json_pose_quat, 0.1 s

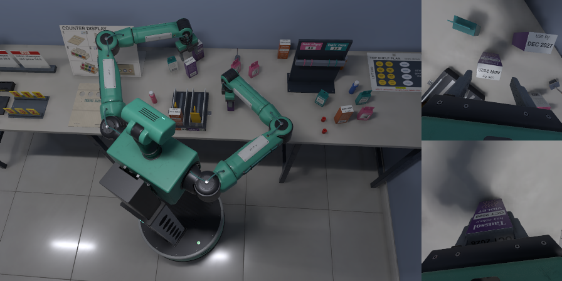R 589 -29 72, 0 -1 -100, -87 -49 1, 57. L 661 283 169, 0 0 -100, 91 -43 0, 76. Base. Camera -192 -544 1658, 30 27 -91, 56 -83 -6
{"right": {"position": [0.589, -0.029, 0.072], "rotation": [0.003, 0.863, -0.505, 0.000], "gripper": 0.057}, "left": {"position": [0.661, 0.283, 0.169], "rotation": [0.001, -0.844, -0.536, -0.001], "gripper": 0.076}, "base": [0.000, 0.000, 0.000]}

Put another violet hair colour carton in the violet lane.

{"right": {"position": [0.589, -0.029, 0.077], "gripper": 0.054}, "left": {"position": [0.659, 0.282, 0.165], "rotation": [0.001, -0.843, -0.538, 0.000]}}
